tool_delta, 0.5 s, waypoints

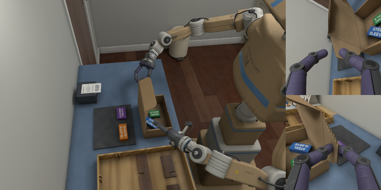R -23 871 880, -43 31 -85, -89 0 45, 0, tips 0 -7 145, 0 8 146. L 62 816 546, -63 27 73, 52 84 14, 21, tips 0 19 147, 0 -18 146. Base. Camera 1041, 0 75 66, 100 0 0

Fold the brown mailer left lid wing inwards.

R500500500499500500500t500512494i500481491 L455514510499496406501t500500499i500500500 B500500499
